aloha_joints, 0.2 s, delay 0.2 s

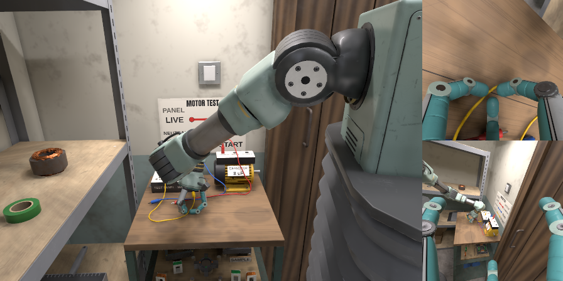R joints 44 36 -1 107 -91 99 -135, 450 -157 519, 3 100 -9, 95 -6 -29, 142, tips 0 -82 147, 71 41 147, -71 41 147. L joints 14 50 -20 76 93 -129 32, 312 533 5, -38 11 -92, -89 24 40, 14, tips 0 15 132, 13 -8 132, -14 -8 133. Torso joints 493. Base. Camera -415 251 558, 91 24 -35, 25 -97 -2
[0.248, 0.874, -0.346, 1.326, 1.623, -2.246, 0.563, 0.10, 0.000, 0.015, 0.132, 0.013, -0.008, 0.132, -0.014, -0.008, 0.133, 0.764, 0.624, -0.024, 1.874, -1.580, 1.727, -2.363, 1.00, 0.000, -0.082, 0.147, 0.071, 0.041, 0.147, -0.071, 0.041, 0.147, 0.493, 0.000, 0.000, 0.000]

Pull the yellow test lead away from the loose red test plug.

[0.244, 0.871, -0.344, 1.323, 1.612, -2.237, 0.554, 0.04, 0.000, 0.010, 0.132, 0.009, -0.006, 0.132, -0.009, -0.005, 0.133, 0.764, 0.624, -0.025, 1.874, -1.580, 1.727, -2.363, 1.00, 0.000, -0.082, 0.147, 0.071, 0.041, 0.147, -0.071, 0.041, 0.147, 0.493, 0.000, 0.000, 0.000]
